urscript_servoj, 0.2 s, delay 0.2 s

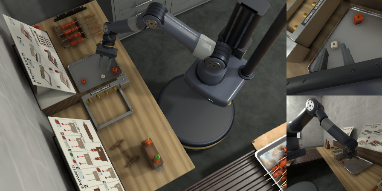R joints 73 71 58 51 67 57, 374 -494 59, 66 27 -70, 37 -93 0, 33. Torso joints 525. Base. Camera 904 178 1621, -31 -23 -92, -62 78 2
servoj([1.2799, 1.2334, 1.0131, 0.8826, 1.1723, 0.9989])
rq_move(178)
set_torso([0.525])
set_base([0.000, 0.000, 0.0000])

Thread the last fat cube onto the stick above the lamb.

servoj([1.2416, 1.2767, 1.0101, 0.9131, 1.1245, 0.9842])
